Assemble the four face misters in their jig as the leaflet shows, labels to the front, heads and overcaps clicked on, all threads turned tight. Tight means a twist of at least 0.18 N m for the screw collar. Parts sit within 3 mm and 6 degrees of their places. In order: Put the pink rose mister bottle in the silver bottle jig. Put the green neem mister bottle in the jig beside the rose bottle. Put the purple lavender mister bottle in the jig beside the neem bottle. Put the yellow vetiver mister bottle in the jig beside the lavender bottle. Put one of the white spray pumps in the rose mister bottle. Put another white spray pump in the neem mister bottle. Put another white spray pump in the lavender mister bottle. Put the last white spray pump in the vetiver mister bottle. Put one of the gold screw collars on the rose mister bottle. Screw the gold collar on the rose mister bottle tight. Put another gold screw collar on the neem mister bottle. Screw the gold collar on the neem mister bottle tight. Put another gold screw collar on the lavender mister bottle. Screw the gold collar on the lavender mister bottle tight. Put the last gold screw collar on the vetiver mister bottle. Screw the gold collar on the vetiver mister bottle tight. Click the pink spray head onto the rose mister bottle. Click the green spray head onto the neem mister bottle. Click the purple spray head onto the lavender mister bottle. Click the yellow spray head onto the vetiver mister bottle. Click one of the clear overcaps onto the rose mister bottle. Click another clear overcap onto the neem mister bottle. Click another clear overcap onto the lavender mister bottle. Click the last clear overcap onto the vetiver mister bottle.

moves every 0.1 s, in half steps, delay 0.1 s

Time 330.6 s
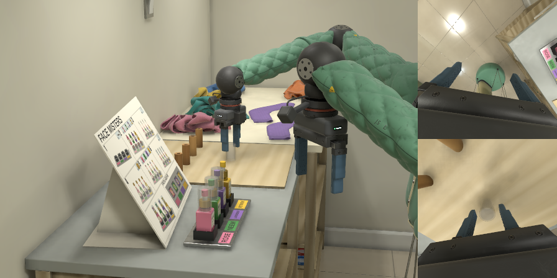C515 R515651777500600500560500580050e614575853 L549604558500600500459500591110e627606476

R502514500
hold
hold
R502498502500500500460
R504498503500500500460
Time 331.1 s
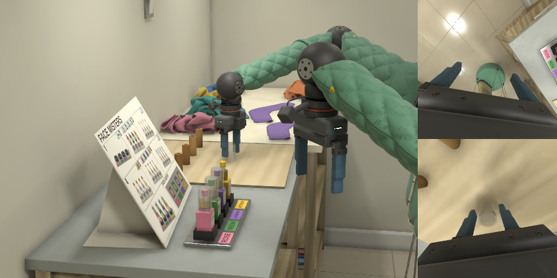C515 R515654777500600500560500580050e613576853 L549604558500600500459500591110e627606476

R504498501500500500460
R502498500500500500460
hold
hold
hold
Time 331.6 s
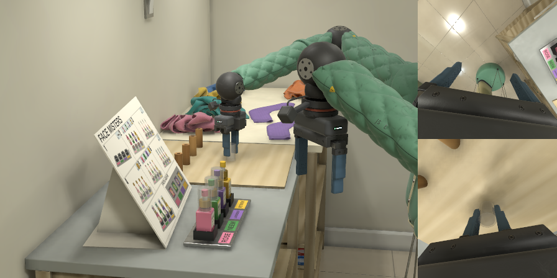C515 R515654777500600500560499580032e613576853 L549604558500600500459500591110e627606476

hold
R502482502
R503466496
R501448472
R499440441e462464474
R494442414e442456460
R495452396e432458455
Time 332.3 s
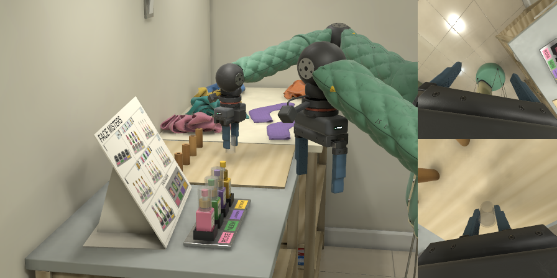C515 R514643769500600500560500580032e607569849 L549604558500600500459500591110e627606476

R493462392e427464450
R494462390e426464445
R496462390e427462439
R495464392e427462435
R494462390e426464431
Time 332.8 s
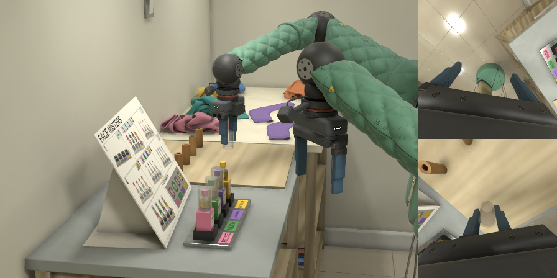C515 R512634740500600501560499580032e590559835 L549604558500600500459500591110e627606476

R493464392e428468430
R495466392e433470426
R495464392e434470420
R496462390e435470416
R495462392e439472415
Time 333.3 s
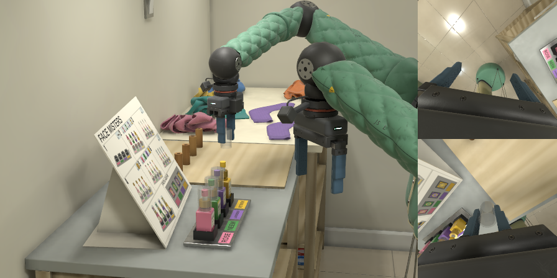C515 R509625711500600501560499580032e573549815 L549604558500600500459500591110e627606476

R495464392e443474414
R495466394e446476410
R496474402e451482415
R496484414e456490424
R498498439
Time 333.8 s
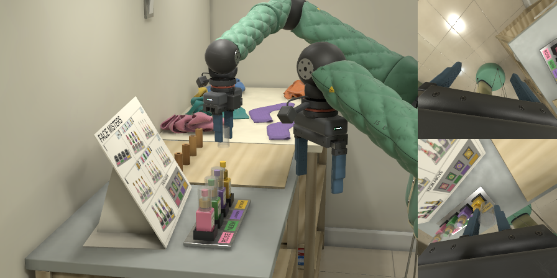C515 R507617684501600501560499580032e561543794 L549605558500600500459500591110e626606476

R500510465
R502510486
R503504496
hold
hold
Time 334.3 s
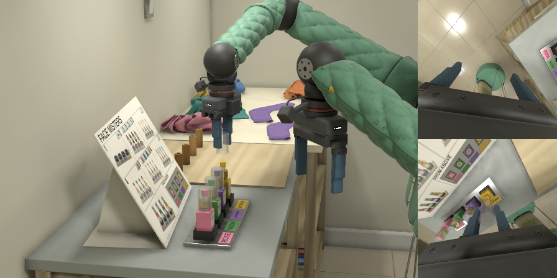C515 R507619677500600500560500580032e558543790 L549604558500600500459500591110e626606476

hold
hold
hold
hold
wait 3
R502508502
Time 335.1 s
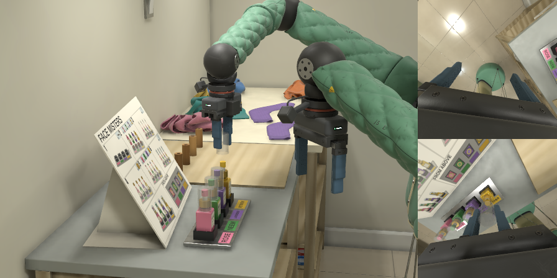C515 R507619676500600500560499580032e558543790 L549604558500600500459500591110e626606476

R503520505
R503536505
R502542502
R502542500e484520489
R502532500
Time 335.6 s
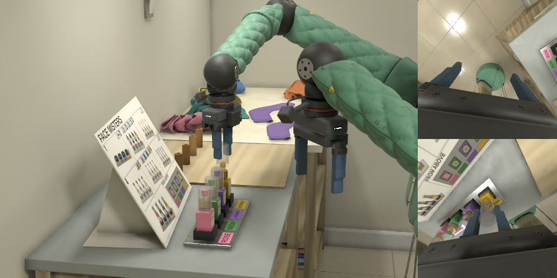C515 R507628677501600500560499580032e556547790 L549604558500600500459500591110e626606476

R504520501
R504512503
hold
hold
hold
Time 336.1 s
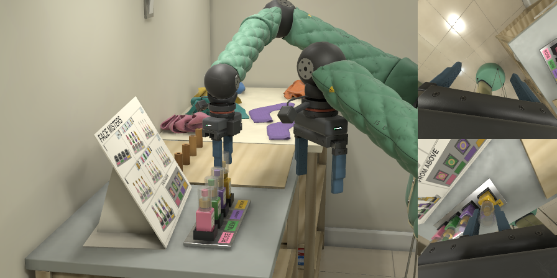C515 R507632677500600500560500580032e555549790 L549604558500600500459500591110e626606476

R502508500
R502520500
R502524502
R502520502
R502514502
R504510503
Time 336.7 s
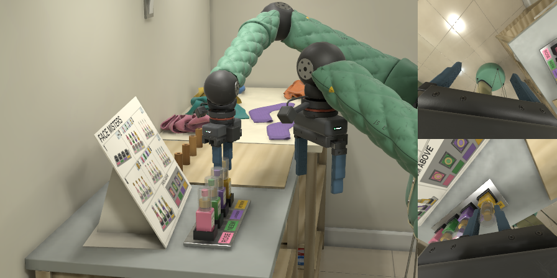C515 R507637677500600500560500580032e554551790 L549604558500600500459500591110e626606476

R504512503
R502514502
R502512502500500500500
R502510502
R502502502
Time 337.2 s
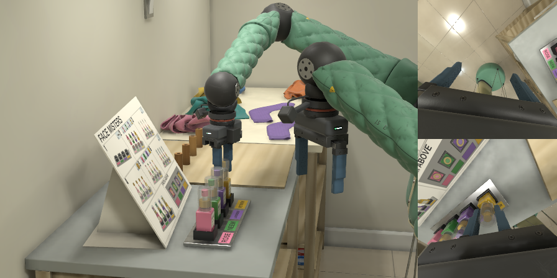C515 R507637677500600500560500580032e554552790 L549604558500600500459500591110e626606476

R502494502
R502488502e499494494
R504486503
hold
R502492500
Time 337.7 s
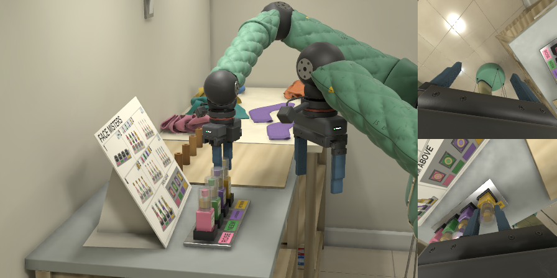C515 R507636677500600500560500580032e554550790 L549604558500600500459500591110e626606476

hold
R502496502
hold
hold
hold
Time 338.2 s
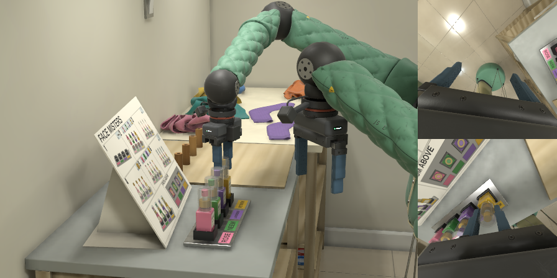C515 R507636677500600500560500580032e554550790 L549604558500600500459500591110e626606476

R502502500
R502506500500500500513
R502506502
hold
hold
R504494501
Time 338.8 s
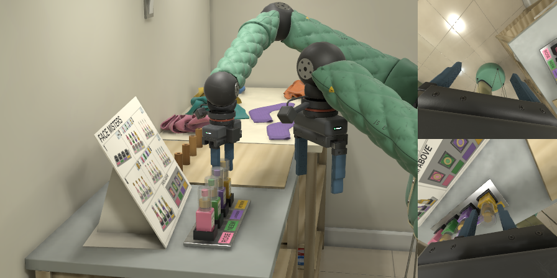C515 R507637677500600500560500580045e554551790 L549604558500600500459500591110e626606476

R504478501
R502458500
R502436502
R504422503e513470496
R516416511e522464504
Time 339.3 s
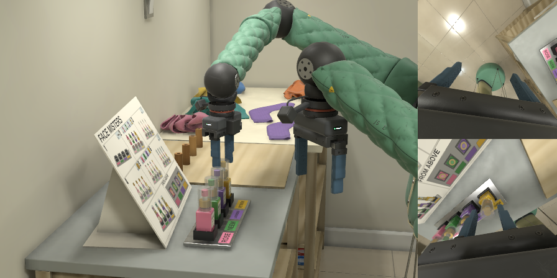C515 R507627677500600500560500580045e557546791 L549604558500600500459500591110e627606476

R531418519500500500515e528466515
R545422532e536472528
R554426539e541472535
R562430543
R564432543
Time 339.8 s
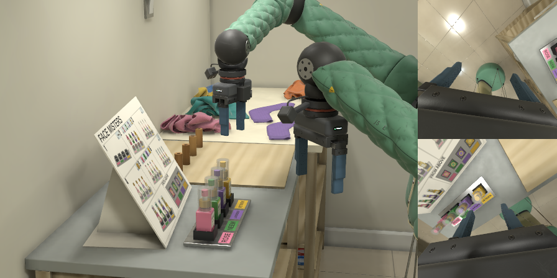C515 R517608683500600500560500580060e569537800 L549604558500600500459500591110e626606476

R560442540
R555454535
R540478527
R525500518
R513508508
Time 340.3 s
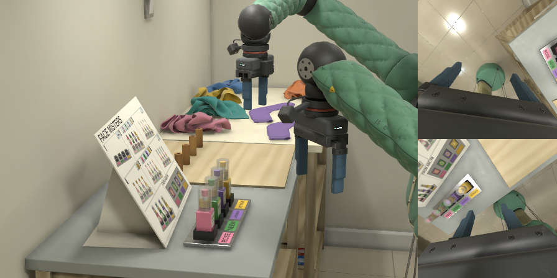C515 R529597692500600500560500580060e578534809 L550604558500600500459500591110e627606476

hold
R504498503
R504496503e497496493
hold
hold
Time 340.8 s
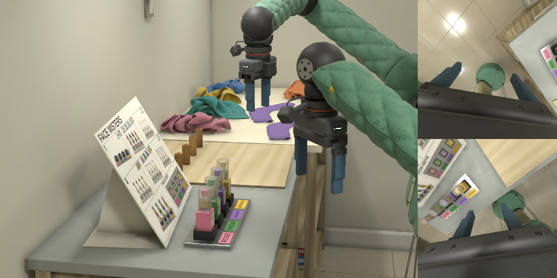C515 R530598692500600500560500580060e579534809 L549604558500600500459500591110e626606476

hold
hold
hold
hold
hold
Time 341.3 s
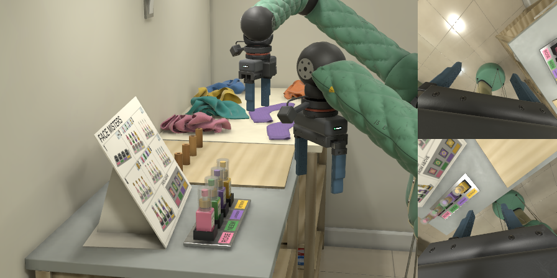C515 R530598692500600500560500580060e578534809 L549604558500600500459500591110e626606476

hold
hold
hold
hold
hold
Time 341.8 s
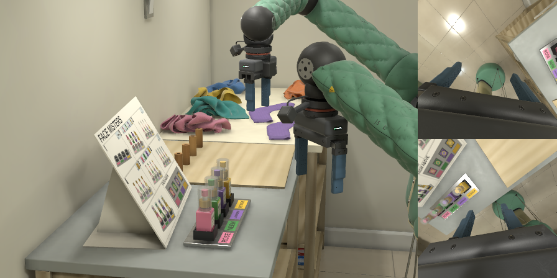C515 R530598692500600500560500580060e578534809 L549604558500600500459500591110e627606476

done
